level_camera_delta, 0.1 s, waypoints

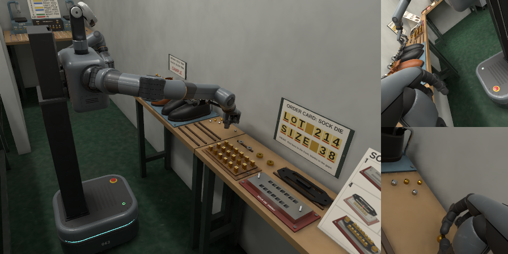R 215 680 1262, 0 100 0, 58 0 82, 0, tips 17 33 108, 25 55 109, 6 45 65, -13 42 58. L -528 609 1832, 2 100 1, -64 0 77, 45, tips 17 -4 124, 27 -88 125, 6 -44 75, -13 -40 66. Base. Camera 1485, 2 48 88, 100 -3 0

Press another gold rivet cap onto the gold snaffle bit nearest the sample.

R491476507501500501499t501504499i500497498m500500500r500501500 L500501500500500499499t500500500i500500500m500500500r500500500 B500500500
